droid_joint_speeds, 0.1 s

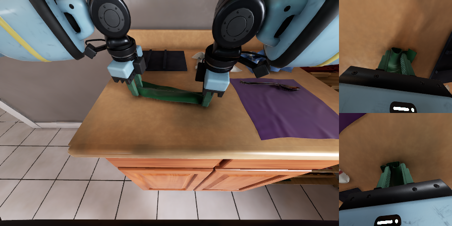R joints 149 31 -96 106 101 -90 -3, 511 -116 920, 17 -4 -99, -96 21 -17, 30. L joints 145 29 -94 95 98 -89 -37, 562 114 920, 17 -2 -99, 96 -23 17, 30. Torso joints 262. Base. Head 0 49. Camera 235 0 1160, 66 0 -75, 0 -100 0

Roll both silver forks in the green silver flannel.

[0.00, 0.00, 0.00, 0.00, 0.00, 0.00, 0.00, 0.76, 0.00, 0.00, 0.00, 0.00, 0.00, 0.00, 0.00, 0.75, 0.000, 0.000, 0.000, 0.00, 0.00, 0.00]
